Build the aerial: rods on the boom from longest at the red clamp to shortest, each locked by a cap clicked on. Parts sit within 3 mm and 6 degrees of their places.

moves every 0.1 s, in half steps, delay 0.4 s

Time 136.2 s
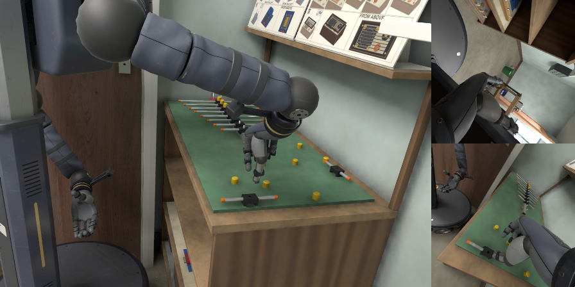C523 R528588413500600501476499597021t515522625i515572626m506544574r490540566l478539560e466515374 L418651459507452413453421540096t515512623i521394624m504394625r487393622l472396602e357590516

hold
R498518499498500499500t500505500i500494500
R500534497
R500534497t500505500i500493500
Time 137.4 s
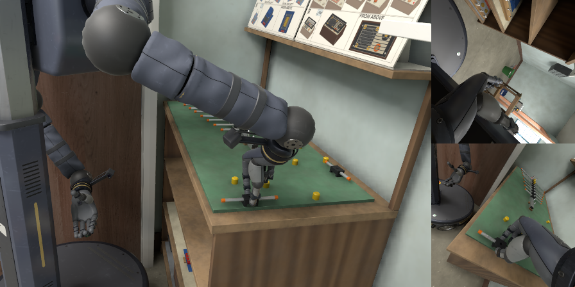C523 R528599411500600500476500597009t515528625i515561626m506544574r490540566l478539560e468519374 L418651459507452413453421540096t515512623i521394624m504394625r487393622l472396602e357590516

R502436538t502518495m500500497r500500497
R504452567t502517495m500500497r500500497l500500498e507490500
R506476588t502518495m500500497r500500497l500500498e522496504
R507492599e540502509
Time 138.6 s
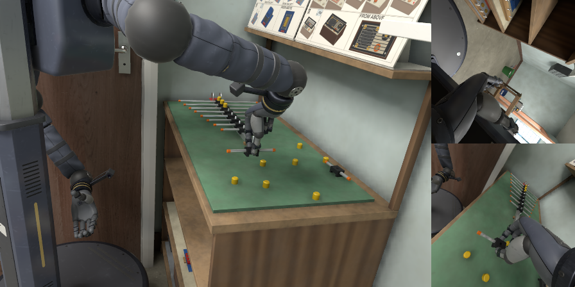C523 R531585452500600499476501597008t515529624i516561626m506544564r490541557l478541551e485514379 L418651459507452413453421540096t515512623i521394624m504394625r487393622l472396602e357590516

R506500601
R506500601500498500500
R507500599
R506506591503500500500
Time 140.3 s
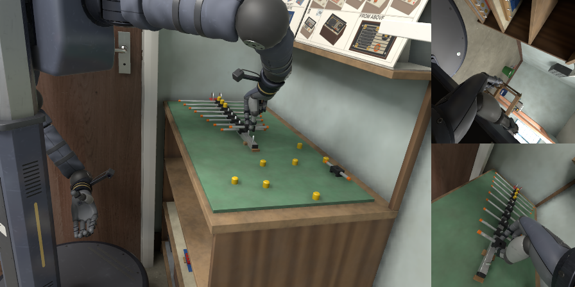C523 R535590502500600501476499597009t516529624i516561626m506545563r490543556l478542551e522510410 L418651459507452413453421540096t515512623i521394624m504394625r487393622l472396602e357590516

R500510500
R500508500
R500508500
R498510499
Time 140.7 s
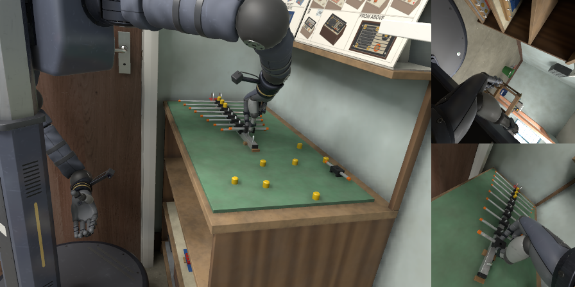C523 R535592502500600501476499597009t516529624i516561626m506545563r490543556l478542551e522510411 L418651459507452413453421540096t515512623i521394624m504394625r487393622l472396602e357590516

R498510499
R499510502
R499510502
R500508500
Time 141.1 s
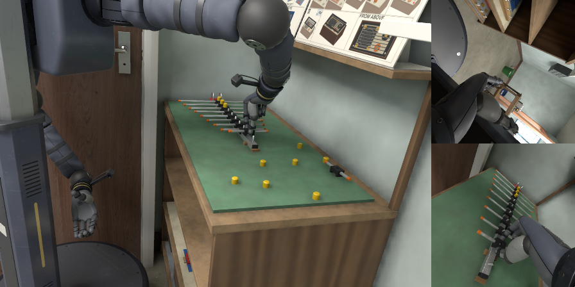C523 R535594502500600501476499597009t516529624i516561626m506545563r490543556l478542551e523510411 L418651459507452413453421540096t515512623i521394624m504394625r487393622l472396602e357590516

R500506500
hold
hold
Rt502513497i501487496
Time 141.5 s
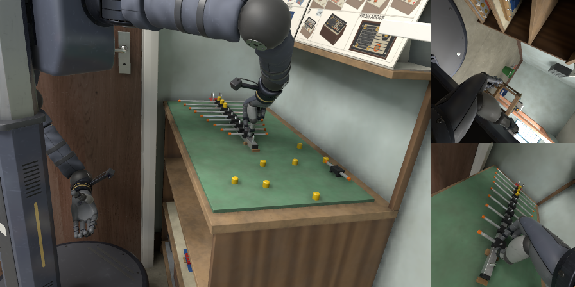C523 R535596502500600501476499597009t516529624i516561626m506545563r490543556l478542551e523510412 L418651459507452413453421540096t515512623i521394624m504394625r487393622l472396602e357590516

R500498500t501504499i500495499
Rt500499500i500501500
R500498500t500498500i501502500
R500494500t500497500i501503500
R500488500t500496500i500504500
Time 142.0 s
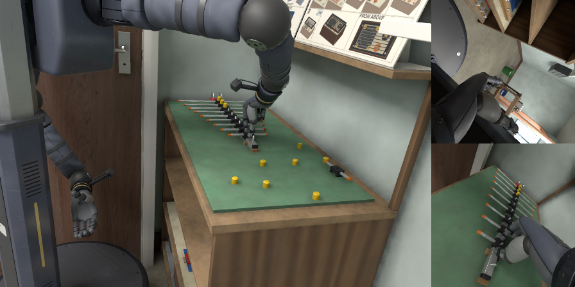C523 R535596502500600501476499597009t516529624i516561626m506545563r490543556l478542551e523510412 L418651459507452413453421540096t515512623i521394624m504394625r487393622l472396602e357590516

R498476499t499493500i499509499m500499505r500500503l501498503
R501464498500502500500t499496500m500500506r500499504l500499503
R515458489500512500500m500500506r500498507l501498505
R530462475500524500500i499501500m500500506l500499503
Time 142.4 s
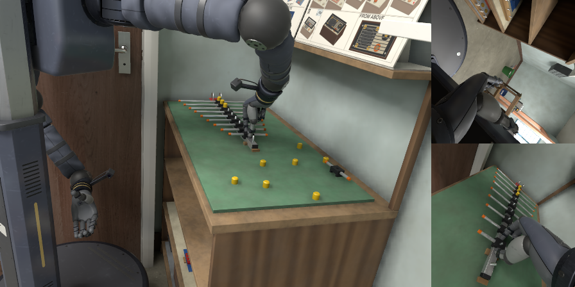C523 R535594502500600501476499597014t516526624i516565626m506545563r490543556l478542551e523510412 L418651459507452413453421540096t515512623i521394624m504394625r487393622l472396602e357590516

R540476465500532500500m500499505r500501503
R546490460500536500500r500500502l500500502e470506466
R549498459500538500500r500500502e474510471
R549500459500538500500e477508474
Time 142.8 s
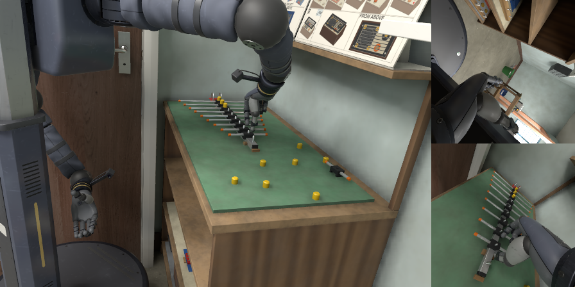C523 R538586500501600501485499599022t515521624i515572625m506545570r490541563l478540556e519510406 L418651459507452413453421540096t515512623i521394624m504394625r487393622l472396602e357590516

R549500459500538500500m500500501l501500502e479504478
R548500458500538500500r500499501
R548500461498538499500
R548500461498538499500
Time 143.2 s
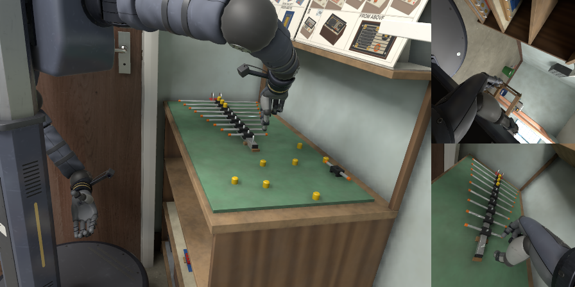C523 R547585492500600501510499600021t515521624i515572625m507544573r490541565l478540558e514511399 L418651459507452412453421540096t515512623i521394624m504394625r487393622l472396602e357590516

R548500461500536500500
R548500458500538500500
R548500458500538500500
R549500459500538500500e492506494
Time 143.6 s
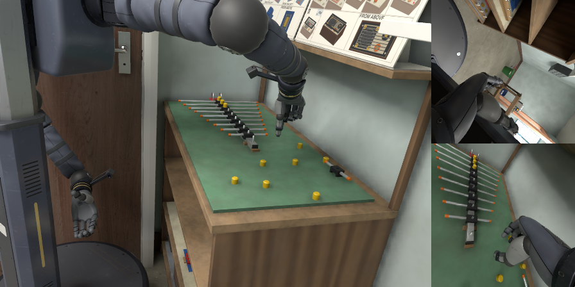C523 R559585482501600501541499591021t515521624i515572625m507544574r490540566l479539559e510511396 L418651459507452413453421540096t515512623i521394624m504394625r487393622l472396602e357590517

R549500459500538500500
R549500459498538499500
R546500460498538499500
R548498461500538500500
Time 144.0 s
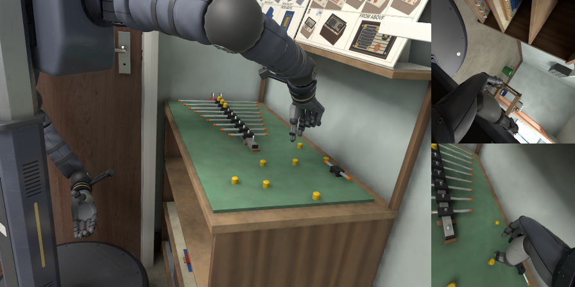C523 R568585474500600501562499578021t515521624i515572625m507544574r490540566l479539559e508511394 L418651459507452413453421540096t515512623i521394624m504394625r487393622l472396602e357590516

R548500461500538500500
R550504462500536500500
R548516471500530500500
R542528479497524500500
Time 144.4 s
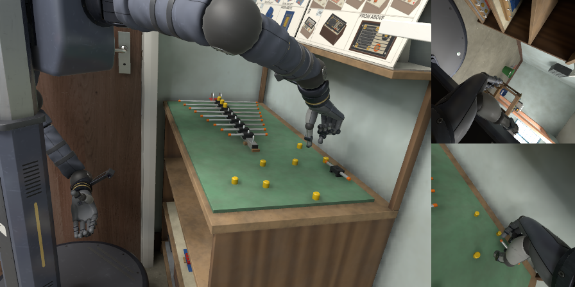C523 R579585465500600501582499557021t515521624i515572625m507544574r490540566l479539559e508511394 L418651459507452413453421540096t515512623i521394624m504394625r487393622l472396602e357590516

R527530490
R510526497
R500514500501500498500
hold
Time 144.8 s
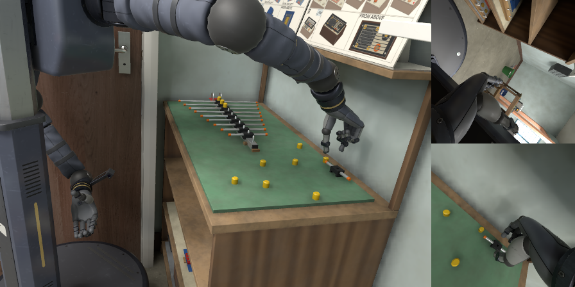C523 R590589457500600500594500533021t515521624i515572625m507544574r490540566l479539559e512511398 L418651459507452413453421540096t515512623i521394624m504394625r487393622l472396602e357590516

hold
R500500500
R500504500t500504500i500496500
R498518499499502502500t500505500i500495500
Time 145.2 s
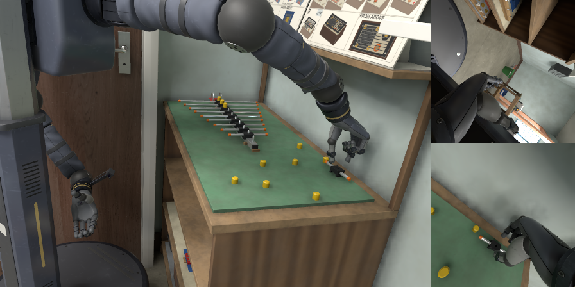C523 R592592457500600501595500532021t515521624i515572625m507544574r490540566l479539559e514510400 L418651459507452413453421540096t515512623i521394624m504394625r487393622l472396602e357590516

R498532499t500505500i500495500
R500532500t500504500i500495500
R500524500t499504500i500495500
Rt499504500i500495500
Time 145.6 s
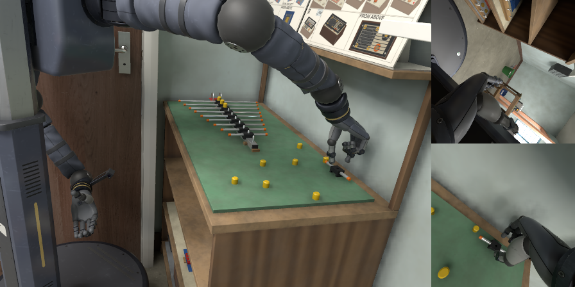C523 R592595456500600500595500531016t515525624i515568625m507544574r490540566l479539559e514510400 L418651459507452413453421540096t515512623i521394624m504394625r487393622l472396602e357590516

R499502502t500504500i501495500
R500500500t501502499i501497499
R500498500t501509497i501491497m500500498r500501498l500500499
R500484500t502515495i502486495m500500497r500500497l500500497
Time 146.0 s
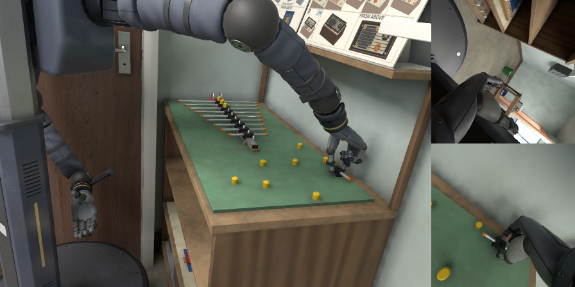C523 R592599456499600500595500531010t515529625i515564626m507544574r490540566l479539559e516510402 L418651459507452413453421540096t515512623i521394624m504394625r487393622l472396602e357590516

R497464500t501516495i502485495m500500497r500500497l501500497e483506483
R489442502500498500500i502484495m500500497r500500497
R478432504500492500500m500500497r500500497l501501498
R465450511500480500500m500500497r500500497l500500498
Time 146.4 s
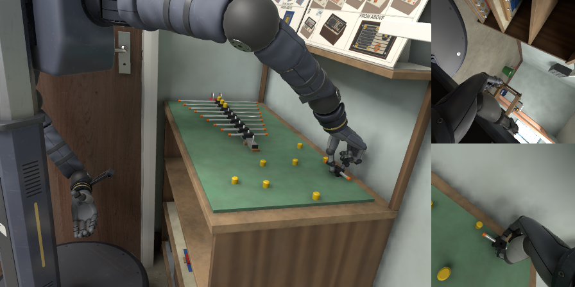C523 R592597456500600500595500531008t515530624i515562625m507544572r490540564l478540558e516510402 L418651459507452413453421540096t515512623i521394624m504394625r487393622l472396602e357590516

R456478523500470500500i503485495m500500497r500500497l500500498
R455494529500464500500m500500497r500501497l500500498
R456500530500464500500
R457500528500464500500m500500497r500501498l500501498e490502490
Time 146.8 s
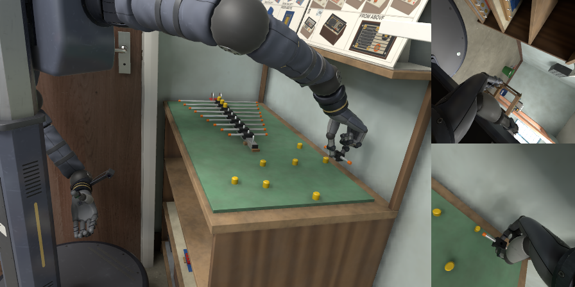C523 R586585458500600500591500541008t515530624i515562625m507544569r490540561l479540555e510511395 L418651459507452413453421540096t515512623i521394624m504394625r487393622l472396602e357590516

R456500530502464501500e492506494
R456498530502464501500
R456500530500464500500t502515496m500501498r500501499l500501499
R457502528500464500500
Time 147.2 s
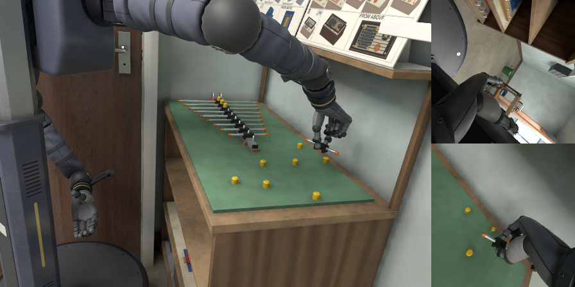C523 R578585464500600499579500561008t515530624i516562625m507544566r490541558l478540553e507511393 L418651459507452413453421540096t515512623i521394624m504394625r487393622l472396602e357590517

R457500528502464501500
R457498528502464501500t503515495r499501499
R456500530500464500500
R458500531500464500500
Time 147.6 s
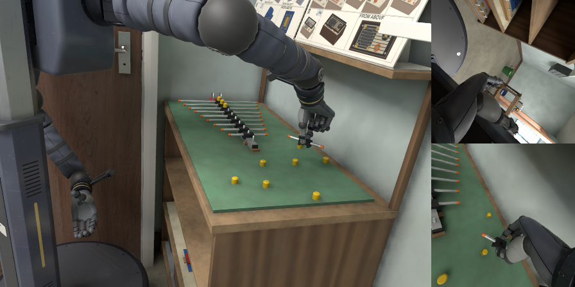C523 R568585470500600500560500580008t515530624i516562625m507545563r490542557l478542551e506511392 L418651459507452413453421540096t515512623i521394624m504394625r487393622l472396602e357590516

R457500528500464500500
R457498528500464500500
R456498530500464500500e509508509
R456500530500464503500
